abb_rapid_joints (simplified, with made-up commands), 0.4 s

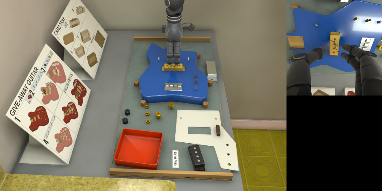R joints 122 42 -124 97 -76 23 34, 799 -334 115, -1 3 -100, -28 96 3, 45, tips 0 -34 176, 15 33 178, -15 33 178. Torso joints 547. Base. Camera 490 762 911, 29 -68 -67, -93 -35 -5
MoveAbsJ [122.3,42.2,-123.5,97.1,-75.8,22.9,34.3], v10, fine, tool0;
g_MoveTo 44.6;
Set_thumb [0.0,-34.3,176.5];
Set_index [15.2,33.1,177.9];
Set_middle [-15.2,32.6,178.2];
Set_torso [547.1];
Set_base [0.0,0.0,0.0];

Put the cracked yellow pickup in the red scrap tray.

MoveAbsJ [120.4,42.3,-124.4,97.6,-73.7,21.3,35.1], v80, fine, tool0;
g_MoveTo 44.4;
Set_thumb [0.0,-33.8,176.9];
Set_index [15.2,33.2,177.9];
Set_middle [-15.2,32.0,178.3];
